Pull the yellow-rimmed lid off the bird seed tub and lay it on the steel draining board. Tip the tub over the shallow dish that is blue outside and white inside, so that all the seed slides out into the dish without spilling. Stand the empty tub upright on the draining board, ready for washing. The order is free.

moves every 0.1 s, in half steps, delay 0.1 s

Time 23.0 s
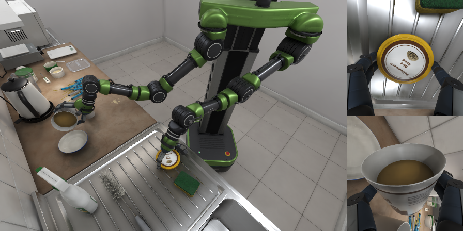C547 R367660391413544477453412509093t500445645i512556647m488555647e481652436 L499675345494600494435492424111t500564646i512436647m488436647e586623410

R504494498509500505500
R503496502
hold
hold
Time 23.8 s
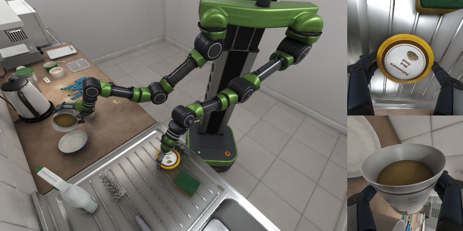C547 R367659391412543479455411504093t500445645i512555646m488555646e482652435 L499675345494600494435492424111t500564646i512436647m488436647e586623410

R505498497515500507500i500487501m500487501 L506498505t500499500i500500501m500500501
R507498491526500513500t500517501i500486501 Lt500502500i500499500m500499500
R510498487533500516500t500518500i500485501m500486501 Lt500503500i500498500m500498500
R512498484539500518500m500485501 Lt500504500i500497500m500497500
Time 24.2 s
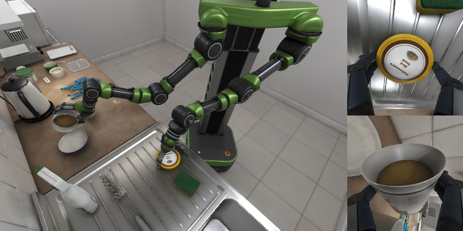C547 R367660390410541483459409496093t500445645i512556646m488555647e483653433 L499675345495600494435492424115t500566645i512434647m488435647e586624410

R512498484539500518500 Lt500508500i500492500m500492500
R511498483536500516500 L502486504i500491499m500491499
R508496486532500515500 L502468504m500493499
R509496489526500513500t500516501i500486501m500486501 L507446498499498502500i500498500m500498500
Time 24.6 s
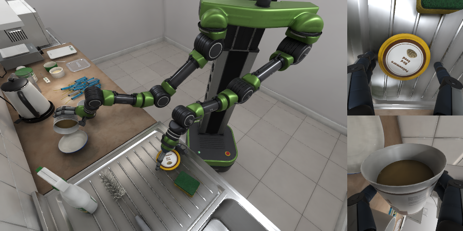C547 R369660387407535491468408476093t500445645i512556646m488555647e486653428 L499674345494600494435492424126t500574645i512425646m488426646e586624410

R509494492524500511500 L513426487499496502500i500501500m500501500
R509494492523502510500t500515501i500487501m500487501 L521416473498492503500
R509494492521502512500 L528412458498490503500
R507494491520500510500t500517500i500485500m500486500 L534416450498488503500
